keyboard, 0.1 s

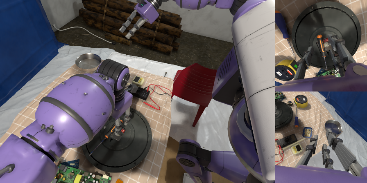R -15 380 712, -63 71 -32, -45 0 89, 22. L -40 521 290, 0 100 0, 81 0 -58, 53. Camera 608, 7 76 65, 100 -9 0

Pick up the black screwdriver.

L> d1 f5 x25
